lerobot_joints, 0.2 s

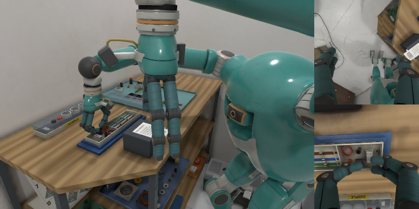R joints 123 42 -86 58 102 -88 -7, 648 -113 58, -1 -1 -100, 66 75 -2, 15, tips 0 -17 130, 12 15 131, -12 15 131. L joints 156 75 -102 83 -59 103 -51, 522 264 288, 0 0 -100, 0 -100 0, 126, tips 0 75 145, 12 -74 147, -12 -74 147. Torso joints 354. Base. Camera 593 555 462, -22 -88 -42, -97 23 3
{"right_j1.pos": 122.9, "right_j2.pos": 42.0, "right_j3.pos": -86.3, "right_j4.pos": 57.6, "right_j5.pos": 102.2, "right_j6.pos": -88.1, "right_j7.pos": -7.3, "right_grip.pos": 12, "right_thumb_x.pos": 0.0, "right_thumb_y.pos": -16.6, "right_thumb_z.pos": 129.6, "right_index_x.pos": 11.5, "right_index_y.pos": 15.0, "right_index_z.pos": 130.6, "right_middle_x.pos": -11.5, "right_middle_y.pos": 15.5, "right_middle_z.pos": 130.6, "left_j1.pos": 155.7, "left_j2.pos": 74.8, "left_j3.pos": -101.6, "left_j4.pos": 83.2, "left_j5.pos": -59.5, "left_j6.pos": 103.3, "left_j7.pos": -50.7, "left_grip.pos": 100, "left_thumb_x.pos": 0.0, "left_thumb_y.pos": 75.1, "left_thumb_z.pos": 145.4, "left_index_x.pos": 11.5, "left_index_y.pos": -74.1, "left_index_z.pos": 146.5, "left_middle_x.pos": -11.5, "left_middle_y.pos": -74.1, "left_middle_z.pos": 146.5, "t1.pos": 354.2, "forward.pos": 0.0, "left.pos": 0.0, "turn_left.pos": 0.0}

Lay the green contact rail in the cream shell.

{"right_j1.pos": 122.9, "right_j2.pos": 49.8, "right_j3.pos": -85.4, "right_j4.pos": 66.5, "right_j5.pos": 102.2, "right_j6.pos": -88.9, "right_j7.pos": -2.5, "right_grip.pos": 11, "right_thumb_x.pos": 0.0, "right_thumb_y.pos": -15.6, "right_thumb_z.pos": 129.6, "right_index_x.pos": 11.5, "right_index_y.pos": 14.6, "right_index_z.pos": 130.8, "right_middle_x.pos": -11.5, "right_middle_y.pos": 14.6, "right_middle_z.pos": 130.7, "left_j1.pos": 155.8, "left_j2.pos": 74.8, "left_j3.pos": -101.6, "left_j4.pos": 83.2, "left_j5.pos": -59.5, "left_j6.pos": 103.3, "left_j7.pos": -50.6, "left_grip.pos": 100, "left_thumb_x.pos": 0.0, "left_thumb_y.pos": 75.1, "left_thumb_z.pos": 145.4, "left_index_x.pos": 11.5, "left_index_y.pos": -74.1, "left_index_z.pos": 146.5, "left_middle_x.pos": -11.5, "left_middle_y.pos": -74.1, "left_middle_z.pos": 146.5, "t1.pos": 354.2, "forward.pos": -0.1, "left.pos": 0.1, "turn_left.pos": 0.0}
